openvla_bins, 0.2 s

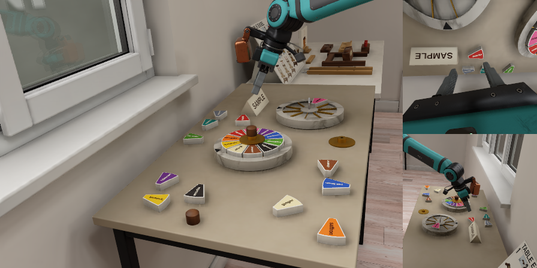R 169 -146 1174, -30 82 49, -20 45 -87, 61. Camera 447, -10 -92 -38

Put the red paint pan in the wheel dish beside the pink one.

111 151 135 117 141 88 141
